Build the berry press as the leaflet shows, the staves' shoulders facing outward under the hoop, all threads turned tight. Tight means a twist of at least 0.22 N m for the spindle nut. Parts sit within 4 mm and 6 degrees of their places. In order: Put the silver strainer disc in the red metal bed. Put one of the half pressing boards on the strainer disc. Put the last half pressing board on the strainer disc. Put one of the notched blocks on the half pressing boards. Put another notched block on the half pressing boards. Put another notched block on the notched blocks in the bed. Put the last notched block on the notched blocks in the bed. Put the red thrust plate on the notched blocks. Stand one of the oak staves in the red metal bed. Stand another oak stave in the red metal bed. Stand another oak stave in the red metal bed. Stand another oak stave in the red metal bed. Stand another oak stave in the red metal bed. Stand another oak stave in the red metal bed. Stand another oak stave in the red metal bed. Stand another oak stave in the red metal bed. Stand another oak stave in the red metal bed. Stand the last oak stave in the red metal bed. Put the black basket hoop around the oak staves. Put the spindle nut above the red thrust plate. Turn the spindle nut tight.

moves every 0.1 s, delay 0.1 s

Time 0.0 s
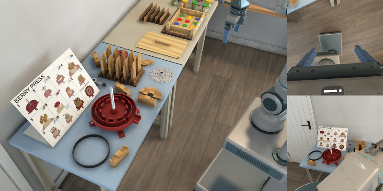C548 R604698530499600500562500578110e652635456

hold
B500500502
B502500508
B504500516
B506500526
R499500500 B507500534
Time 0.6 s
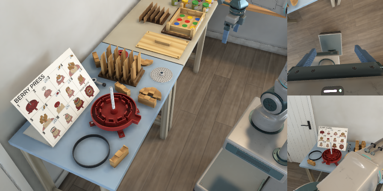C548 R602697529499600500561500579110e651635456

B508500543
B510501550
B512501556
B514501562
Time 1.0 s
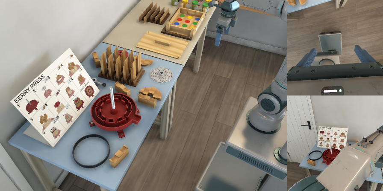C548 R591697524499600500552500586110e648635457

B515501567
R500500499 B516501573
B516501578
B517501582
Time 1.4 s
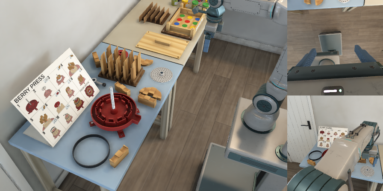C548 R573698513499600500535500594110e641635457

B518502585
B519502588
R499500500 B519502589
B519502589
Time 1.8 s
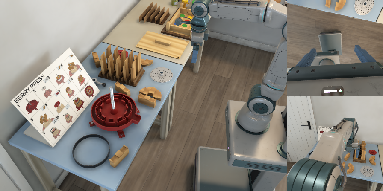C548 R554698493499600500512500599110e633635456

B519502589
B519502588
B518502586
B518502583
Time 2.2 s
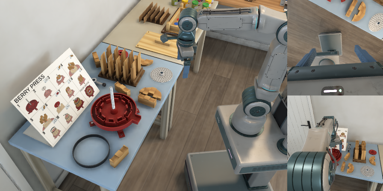C548 R539698469499600500486500599110e625635453

B517502580
B517502575
B515502570
B514501565
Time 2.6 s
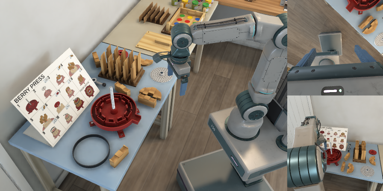C548 R531698444499600500464500593110e619635448

B512501559
B511501553
B510501547
R500500501 B509501540
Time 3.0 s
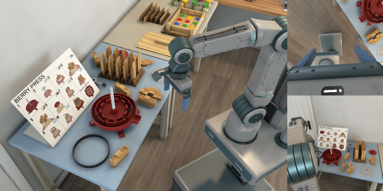C548 R530698424500600500449500586110e615635444

B507501531
B504501522
B502501514
R500500501
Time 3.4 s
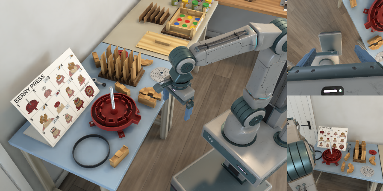C548 R530698414500600500441500581110e613635441

B503501498
B506501488
B511501476
R499500500 B515500463
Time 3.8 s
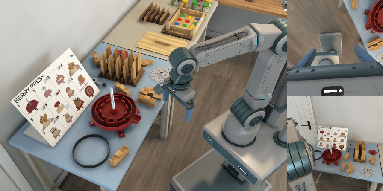C548 R529698413499600500440500580110e613635440

B520500452
R499500501 B523499443
B527499434
B530498425
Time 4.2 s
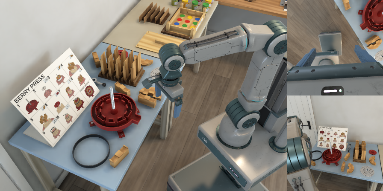C548 R520697419499600500449500586110e606635437

B533498419
B536497413
R500500501 B538496409
B539496406
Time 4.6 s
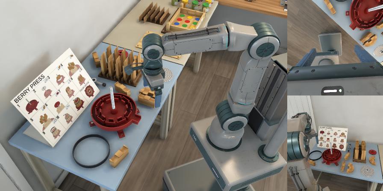C548 R505697433499600500467500594110e593635434

B540496406
B540496408
B540495408
B539495410
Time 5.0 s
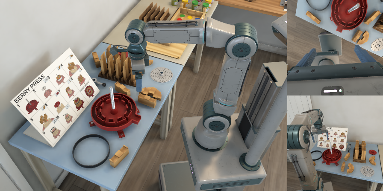C548 R491698455499600500492500600110e577635434

B538496415
B536496422
B534496428
B531497434
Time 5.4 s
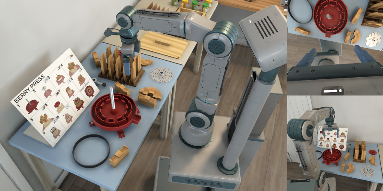C548 R484698479499600500516500599110e561635438

B527497443
B523497452
B519498459
R500500499 B516498469
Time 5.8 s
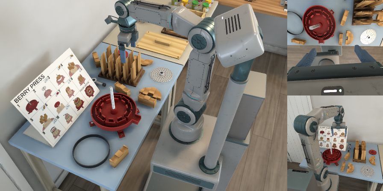C548 R482698497499600500533500594110e551635443

B511498478
B506498486
hold
R500499499
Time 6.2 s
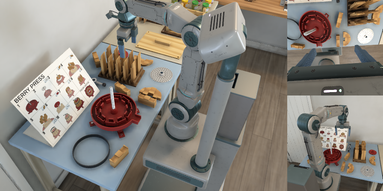C548 R481698504499600500540500592110e547635445

hold
hold
hold
R505501505499501499500 B500500500
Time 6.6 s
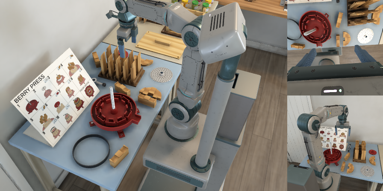C548 R481697504499600500540500592110e547635445

R510504511499503497493
R518516521498506495500
R523529527496508492487
R528540532494511490500
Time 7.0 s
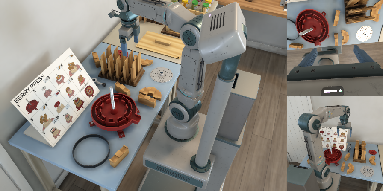C548 R485700508503600499543500590103e545635447

R530545534493513489492
R532547534492514488500
R532547534491515488491
R530547533490515488500
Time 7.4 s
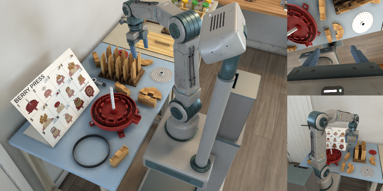C548 R496717522517598487558501581087e534637459

R530546532490516488492
R530546532489516489500
R529546532488515489492
R528547531488515490500
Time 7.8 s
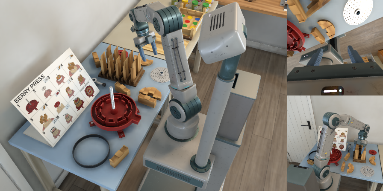C548 R509736535528591468575501566070e521645481

R527548530488515491493
R526549529488514493500
R524549528489513494495
R519547523490511495500
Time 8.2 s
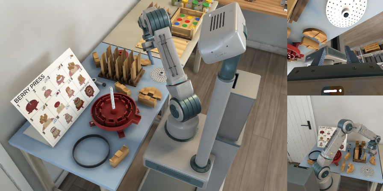C548 R519756548530579446587500549055e513663506

R514542517492509496500
R508533510495506498500
R504523504498503499500
R501511500
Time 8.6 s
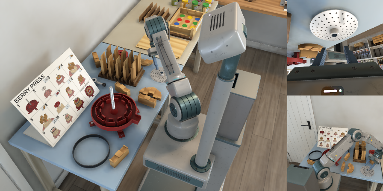C548 R526773556526570434593500537050e513683522

hold
hold
hold
hold
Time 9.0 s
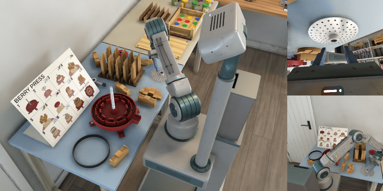C548 R526776556526570433593500536050e513685524

R499508500
R498516500
R498520500
R500517500
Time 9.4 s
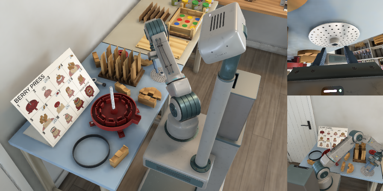C548 R525780556526570433593500536050e513686524

R501511500
R500505501500500500460
R500501500500500500460
R500500500500500500467
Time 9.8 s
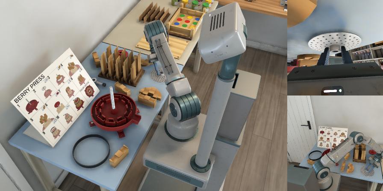C548 R525784556526570433593500536029e512689526

hold
R500498500
R500489500
R499477499
R497460496
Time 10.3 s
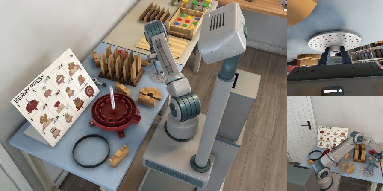C548 R525783556526570433593500536029e513689526

R494447492
R489440486
R483440479
R476445470
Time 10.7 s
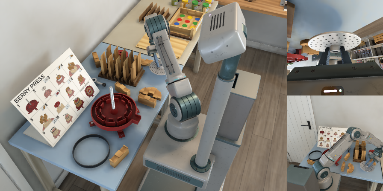C548 R523764553526570434593500536029e513676518

R471451464
R468458459
R465464457
R463470454
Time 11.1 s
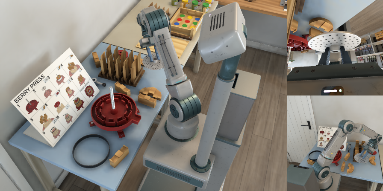C548 R512743539526570434593500536029e512661502

R461474452500501500500
R461476451
R460476450
R460477450
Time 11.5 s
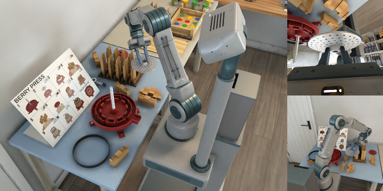C548 R498732519526570434593500536029e512651487

R460478451
R460478451
R459479451
R459481450
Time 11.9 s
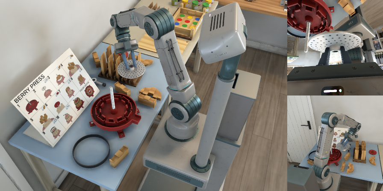C548 R482723499526570433593500536029e514645474

R460485451
R464492455
R469500463
R480508477
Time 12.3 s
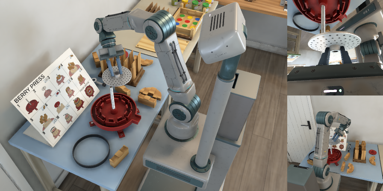C548 R466717479526570433593500536029e514643466

R489513489
R496510497
hold
hold
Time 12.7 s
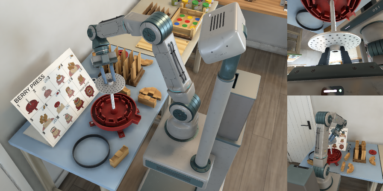C548 R461721472525570433593500536029e511644465

hold
R501506500
R501512500
R501512500
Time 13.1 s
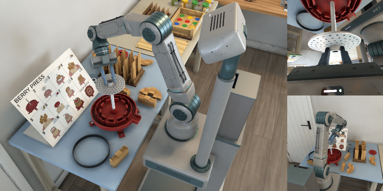C548 R461722472525570433593500536029e511644465

R500509501
R500508500
R500511500
R500522500
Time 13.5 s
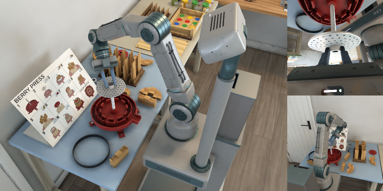C548 R461727472525570433593500536029e509644466

R500534500
R500545501
R500549501
R500551500
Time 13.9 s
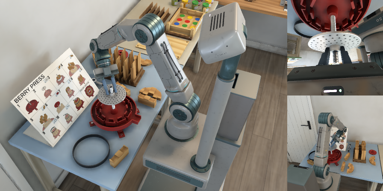C548 R461741472525570433593500536029e504648469

R500550500
R500544500
R500534500
R500520500
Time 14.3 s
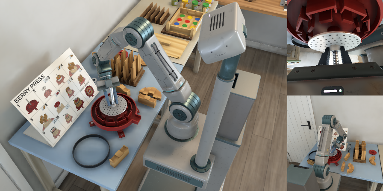C548 R461761472525570433593500535029e494655475

R500510500
hold
hold
R500501500500500500513
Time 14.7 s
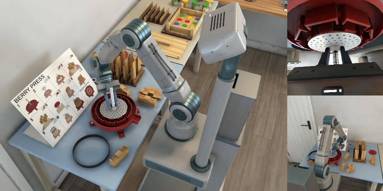C548 R461765472525570433594500535029e491658477

hold
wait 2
R500499501
R497492508
R494483515
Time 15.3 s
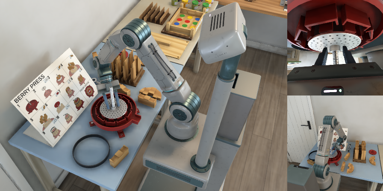C548 R461765472525570433594500535042e491658477

R492474521503503501500
R494471521505506502500
R506479521507508502500
R519492521510510503503
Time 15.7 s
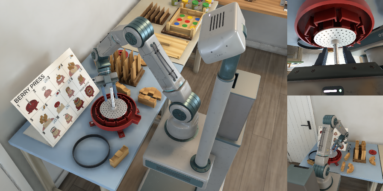C548 R458756480522572434595500532042e495655476

R533505525514513503500
R543513531517516503500
R547518535519519502500
R548520536520520501500
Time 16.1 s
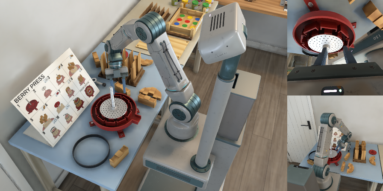C548 R470756490508584446599500515045e507647473

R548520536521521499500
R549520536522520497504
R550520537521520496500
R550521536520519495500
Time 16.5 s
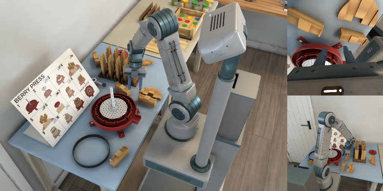C548 R489764505495596472599500485049e518642470

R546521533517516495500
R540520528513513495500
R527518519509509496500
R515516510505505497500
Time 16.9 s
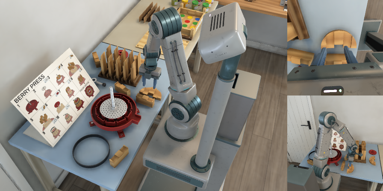C548 R508773519497600496593501463049e520642472

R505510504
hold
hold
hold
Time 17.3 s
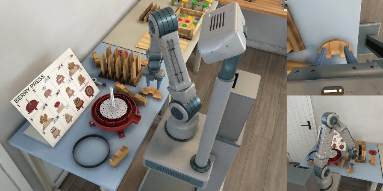C548 R512777522500600500591500458049e518644475

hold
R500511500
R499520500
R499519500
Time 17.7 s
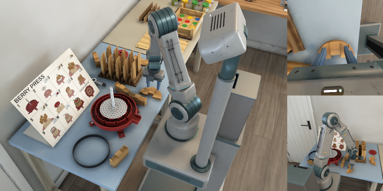C548 R512780521500600500591500459049e517644476

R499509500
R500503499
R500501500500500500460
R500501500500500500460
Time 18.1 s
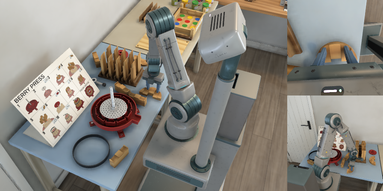C548 R511783522500600500591500459049e515647481

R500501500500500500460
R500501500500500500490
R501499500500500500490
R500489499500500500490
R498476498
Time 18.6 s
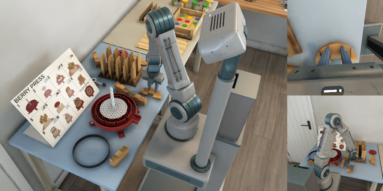C548 R511783522500600500591500459029e515647481

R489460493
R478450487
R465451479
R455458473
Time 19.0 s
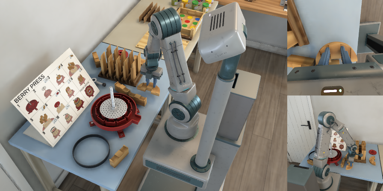C548 R507769519499600500591501459029e521641467

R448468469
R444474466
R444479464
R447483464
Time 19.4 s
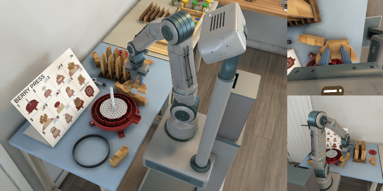C548 R487755506500600500591500459029e529637456

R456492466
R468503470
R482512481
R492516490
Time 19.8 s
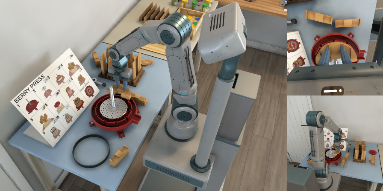C548 R469751492500600500591500459029e525638453

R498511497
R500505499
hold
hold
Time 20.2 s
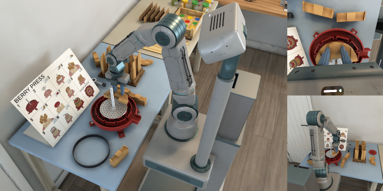C548 R467755490500600500591500459029e522638453

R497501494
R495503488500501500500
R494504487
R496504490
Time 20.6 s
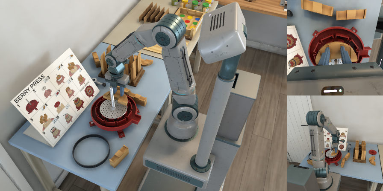C548 R466756487499600500591500458029e521638452

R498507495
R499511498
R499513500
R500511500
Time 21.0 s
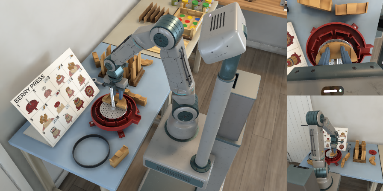C548 R465759485500600500591500458029e519639452

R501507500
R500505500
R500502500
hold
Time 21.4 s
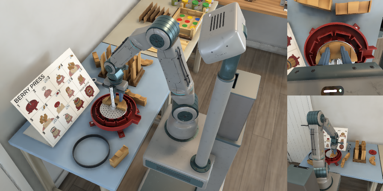C548 R465763485499600500591500458029e516640453

hold
R500500500500500500510
R500499501500500500508
R501490503500498500500
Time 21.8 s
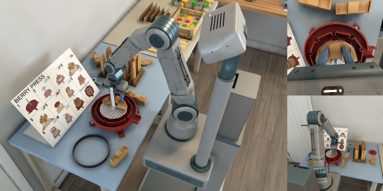C548 R465763485499600500591500458039e516640453

R503480508500494500500
R507475523500486500500
R512476539500476500500
R515478552500468500500
